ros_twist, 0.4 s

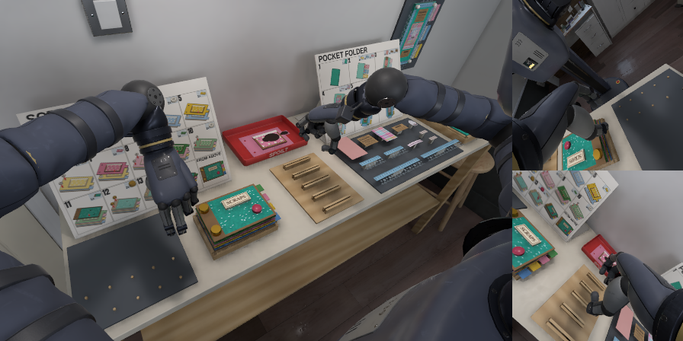R 488 -214 173, 0 0 -100, 96 26 -1, 24, tips 17 20 106, 17 74 108, 7 44 74, -10 40 66, -22 39 60. L 455 168 154, 0 0 -100, 100 0 0, 38, tips 15 -20 124, 24 -73 126, 6 -73 125, -10 -41 66, -21 -39 59. Base. Camera 106 206 598, 61 -39 -69, -50 -86 6

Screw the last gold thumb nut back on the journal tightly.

right_twist: {linear: {x: 0.000, y: 0.000, z: 0.000}, angular: {x: 0.00, y: 0.00, z: 0.00}}
right_gripper: {position: 0.024}
right_thumb: {thumb_x: 0.000, thumb_y: 0.000, thumb_z: 0.000}
right_index: {index_x: 0.000, index_y: 0.000, index_z: 0.000}
right_middle: {middle_x: 0.000, middle_y: 0.000, middle_z: 0.000}
right_ring: {ring_x: 0.000, ring_y: 0.000, ring_z: 0.000}
right_little: {little_x: 0.000, little_y: 0.000, little_z: 0.000}
left_twist: {linear: {x: -0.040, y: 0.057, z: 0.028}, angular: {x: 0.02, y: 0.00, z: 0.38}}
left_gripper: {position: 0.038}
left_thumb: {thumb_x: 0.000, thumb_y: 0.000, thumb_z: 0.000}
left_index: {index_x: 0.000, index_y: 0.000, index_z: 0.000}
left_middle: {middle_x: 0.000, middle_y: 0.000, middle_z: 0.000}
left_ring: {ring_x: 0.000, ring_y: 0.000, ring_z: 0.000}
left_little: {little_x: 0.000, little_y: 0.000, little_z: 0.000}
cmd_vel: {linear: {x: 0.000, y: 0.000}, angular: {z: 0.000}}
